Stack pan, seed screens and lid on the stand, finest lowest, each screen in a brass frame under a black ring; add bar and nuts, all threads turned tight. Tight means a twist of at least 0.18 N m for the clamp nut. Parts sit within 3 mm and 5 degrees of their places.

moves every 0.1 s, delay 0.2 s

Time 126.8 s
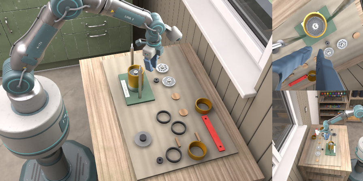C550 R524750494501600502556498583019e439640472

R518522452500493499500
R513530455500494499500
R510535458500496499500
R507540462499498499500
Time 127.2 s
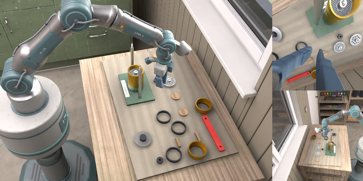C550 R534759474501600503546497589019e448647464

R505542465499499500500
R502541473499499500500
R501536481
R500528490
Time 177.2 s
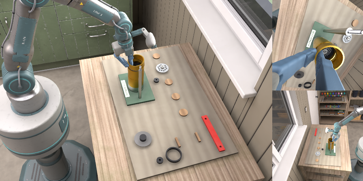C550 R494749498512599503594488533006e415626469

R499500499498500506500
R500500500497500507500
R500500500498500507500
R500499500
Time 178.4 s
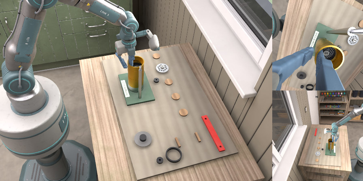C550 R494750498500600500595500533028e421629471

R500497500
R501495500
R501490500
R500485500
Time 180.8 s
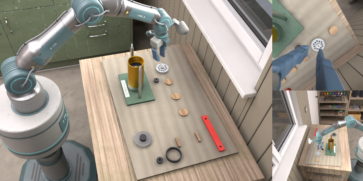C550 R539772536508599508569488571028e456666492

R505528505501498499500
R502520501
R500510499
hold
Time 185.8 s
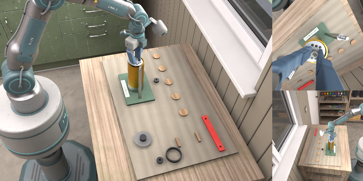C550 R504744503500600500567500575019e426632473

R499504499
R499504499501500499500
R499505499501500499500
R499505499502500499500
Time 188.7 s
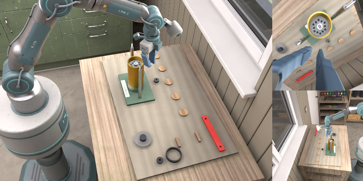C550 R522738489502600503562496578019e434636467

R514521449499496499500
R513522450499496500500
R512522449499496500500
R512522449499496499500
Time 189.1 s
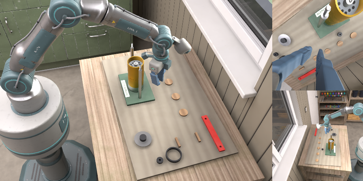C550 R530747469502600504558496582019e442641459

R512521449499496499500
R511522449499496500500
R511522449499496500500
R511523450499496500500
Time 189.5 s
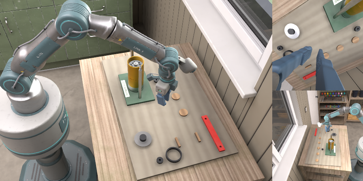C550 R535757447502600503553496585019e449647450

R510523450499496499500
R510524451499496499500
R510525452500496499500
R510528456500497500500
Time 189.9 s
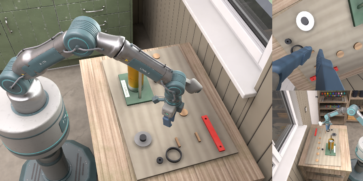C550 R540767426501600503547497588019e456657439

R508530464499498500500
R506530474499498499500
R502525487
R500518496
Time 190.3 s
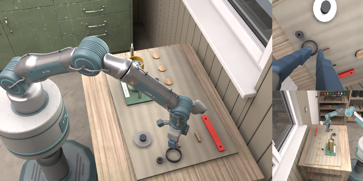C550 R544779407500600504543496590019e462669429

R499509501
hold
hold
hold
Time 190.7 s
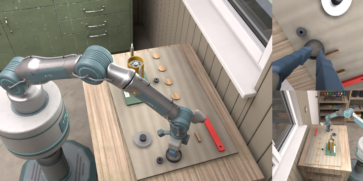C550 R545788404501600503542496591019e465675426

hold
hold
R499498503
hold
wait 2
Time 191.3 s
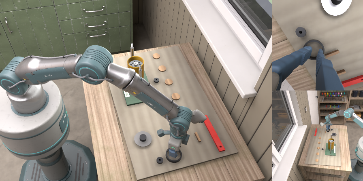C550 R545788404501600503542496591019e465675426

R499505501
R499511501
R499512501
R499508501499500500518
R499504501
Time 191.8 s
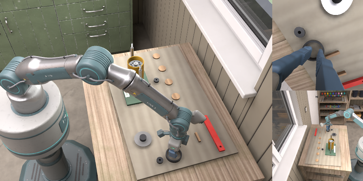C550 R545791404501600503542497591019e465676426

R499501502
R499500502
R499500502
hold
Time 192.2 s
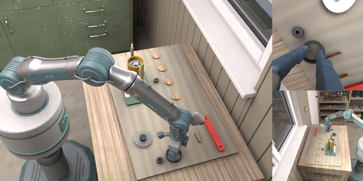C550 R545793404501600502542497591030e466678427

hold
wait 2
R499491502
R498481505
R496470513
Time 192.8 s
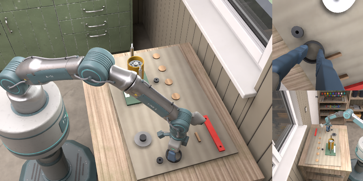C550 R545793404501600502542498591031e466678427

R493466524500499500500
R491466535
R489468542
R488471546499499501500
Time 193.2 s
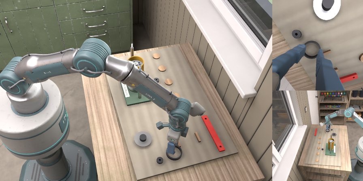C550 R544781411501600502541498591037e463670430

R488473548
R488474549498499501500
R487474549
R487475549498499502500
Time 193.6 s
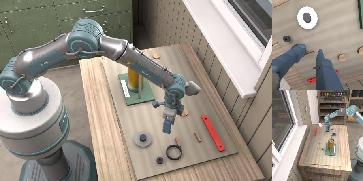C550 R539769433501600500540500591037e456655444

R487476549
R488476549498499501500
R486475549498500501500
R486475548498500501500
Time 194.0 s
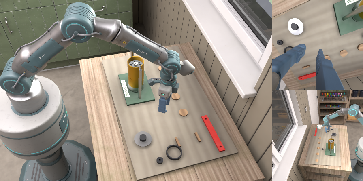C550 R534759453499600497539503592037e450648455

R487476548499499502500
R487476548499499502500
R486476548499499501500
R483476547499500501500
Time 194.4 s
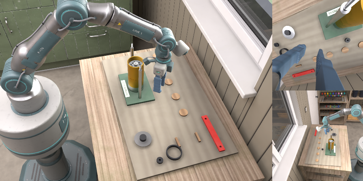C550 R530750471497600494539507592037e446644462

R480476546499500501500
R475477543499501501500
R470478539499501501500
R463483530499501501500
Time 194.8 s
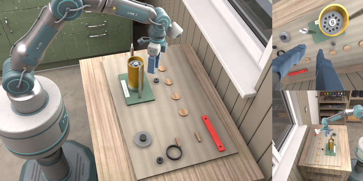C550 R523741491496600491538509592037e440641471

R460489522500502501500
R465499514
R474508509501502500500
R486514504
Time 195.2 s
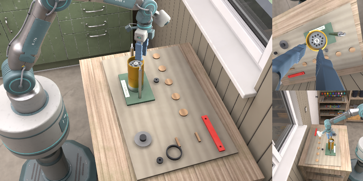C550 R508735503496599490541511591037e430634475

R494514501
R499508499500500501500
R499502499
hold
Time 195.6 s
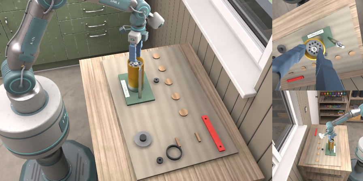C550 R503741505495599490542511590037e427633476

hold
hold
R499499498
R499499497
R499499497
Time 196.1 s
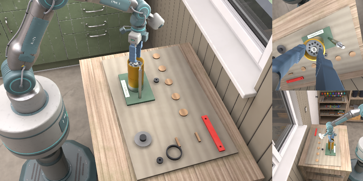C550 R503741505495599490542511590037e427633477

hold
hold
hold
R499500498499500501500
R499503497497500502500
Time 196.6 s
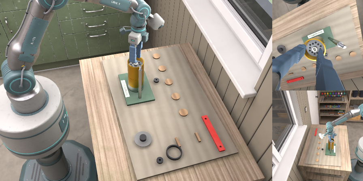C550 R503741504495599490542511590037e427633476

R500504497496500503500
R500504498497501504500
R499504498497501504500
R500504499
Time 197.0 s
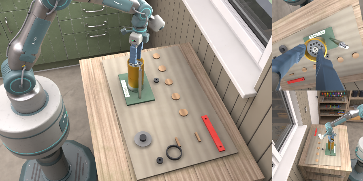C550 R503743504491599486542517589037e431636478

R500502501
R500502501
R499503500501500499500
R499505499502500499500
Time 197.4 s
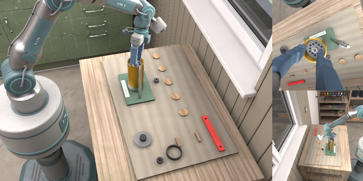C550 R504744504489598484542519589037e433637479

R499505499503500499500
R500504499
R500504499502500499500
R499505499503500498500
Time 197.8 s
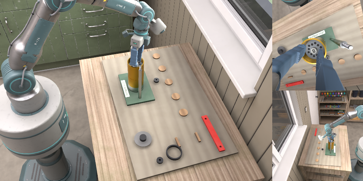C550 R504747504490599487542516589037e433637479

R499505499504500498500
R499504498504500498500
R499505498
R499508498502500499500
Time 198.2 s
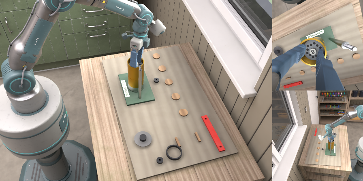C550 R504749504492599491542512590037e432637478

R499510499
R499511499503500500500
hold
hold
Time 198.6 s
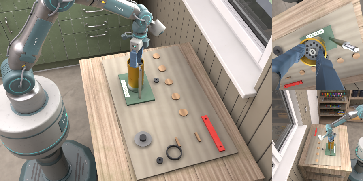C550 R504749504493599491542511590038e432636478

hold
hold
R498512500
R498514500
hold
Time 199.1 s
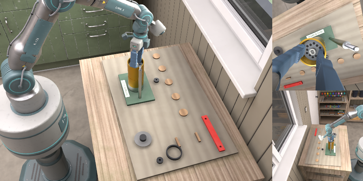C550 R504749504492599490542512590038e433637478

hold
hold
hold
R498515499
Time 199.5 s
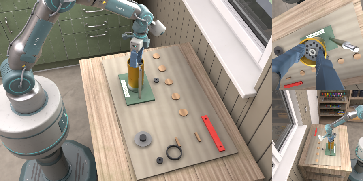C550 R504750504492599489542513590038e433637478

R498516499
hold
R499516500
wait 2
R498507499
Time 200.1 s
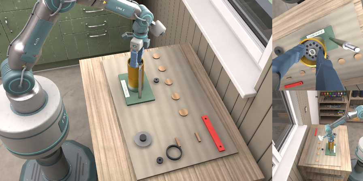C550 R504750504492599489542514590038e434638479

R498499499
R498493499
R498489499
R497482498
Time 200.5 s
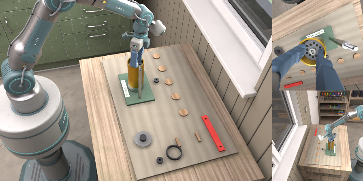C550 R504749504492599490542512590037e433637478

R498484499
hold
hold
R503498493500500500482
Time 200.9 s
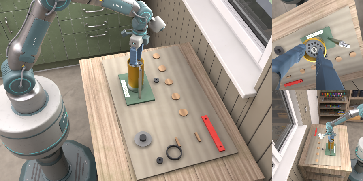C550 R504743504493600493542509590037e430634476

R507496486
R515491483
R523487484
R531488481500499499500
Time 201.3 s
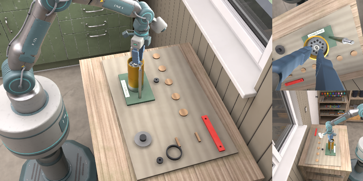C550 R506743501493600493542509590019e430634475

R536493474501499499500
R533502465
R527510457501500498500
R521516452501500498500
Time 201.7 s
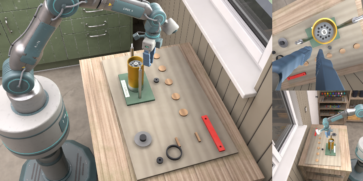C550 R520739492493600494541508591019e437638472

R517518450502500498500
R515520450502500498500
R513521450501500497500
R513521450501500497500
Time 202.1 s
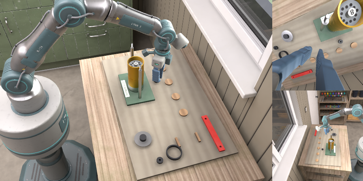C550 R529748469495600498541504591019e445643462

R513521451501500498500
R513521451501501498500
R512522451501501498500
R512521451501500498500
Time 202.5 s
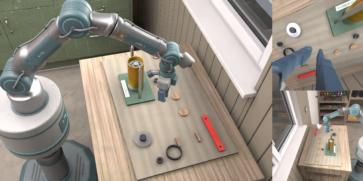C550 R535757449498600500542501591019e451649452

R512522451501500498500
R513523451501500498500
R512524452
R512526454500500499500
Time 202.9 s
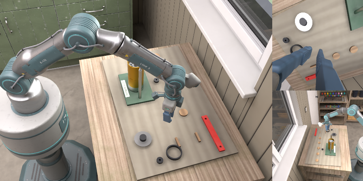C550 R540766431500600502542498591019e455654444

R511528457
R508530465500501499500
R505530476
R503525488
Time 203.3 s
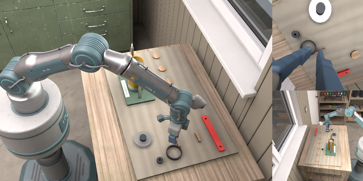C550 R545777411500600503542497591019e461666433

R501518496
R499508500
hold
hold
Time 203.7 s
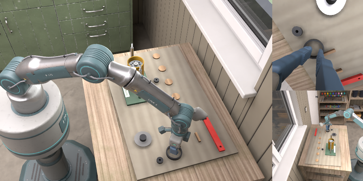C550 R546788406501600503543497590019e465675428

R499499501
hold
hold
R499498502
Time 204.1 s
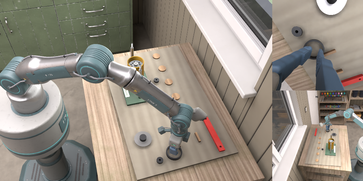C550 R546788406501600503543497590019e465675428

R499498503
hold
hold
hold
R498505501
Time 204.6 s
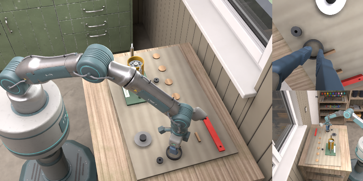C550 R546788407501600503543497590019e465675428

R498511501
R498513501
R499509501500500499518
R500504501
R499501502
